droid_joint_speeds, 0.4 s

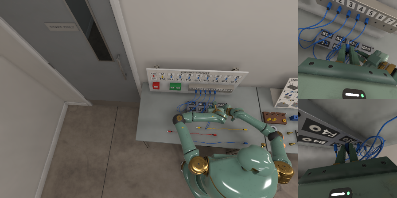R joints 62 25 -69 92 73 -57 16, 558 17 61, 36 62 -70, -86 51 0, 13. L joints 93 27 -89 115 81 -115 -48, 535 84 180, 67 8 -74, 12 -99 0, 13. Torso joints 321. Base. Camera 3 442 1520, 39 11 -91, 8 -99 -8

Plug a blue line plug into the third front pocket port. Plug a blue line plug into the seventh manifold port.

[-0.04, -0.01, -0.01, -0.04, -0.03, 0.05, -0.05, 1.00, 0.00, 0.00, 0.00, 0.00, 0.00, 0.00, 0.00, 1.00, 0.000, 0.000, 0.000, 0.000]
